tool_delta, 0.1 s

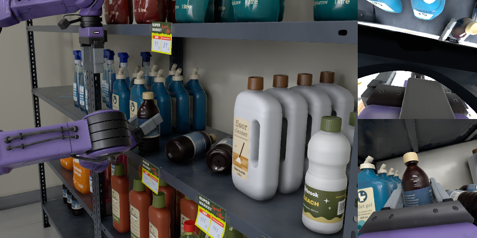R -81 263 1157, 76 -47 45, 52 2 -85, 64. L -267 121 1214, 0 100 0, 52 0 -85, 94. Camera 371, 0 23 97, 100 0 0

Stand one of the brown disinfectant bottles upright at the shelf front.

R500500500500500500524 L500500500
